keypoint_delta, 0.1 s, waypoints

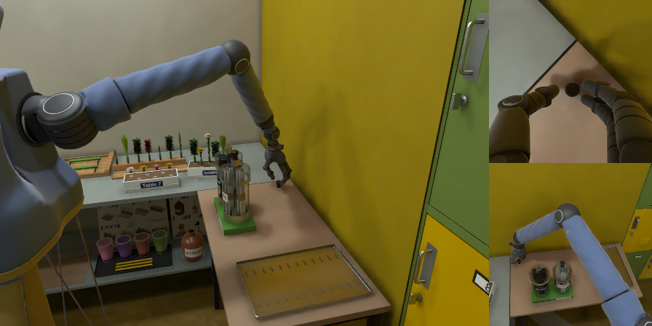R 154 790 1645, 14 97 19, 81 0 -59, 40, tips 0 -32 177, 15 31 178, -15 31 178. Base. Camera 1603, -1 39 92, 100 2 0

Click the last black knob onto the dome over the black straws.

R501511500502499499495500504t500501499i500500500m500499499 B500500500
